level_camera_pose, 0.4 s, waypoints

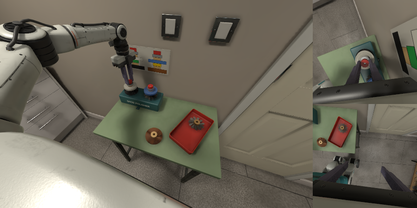R 383 172 34, 0 100 0, 93 0 -38, 128. L -169 382 548, 0 100 0, 52 0 85, 30. Base. Head 22 48. Camera 545, 0 74 67, 100 0 0
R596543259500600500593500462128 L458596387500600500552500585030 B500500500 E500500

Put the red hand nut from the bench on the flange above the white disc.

L458596387500600500599500513020
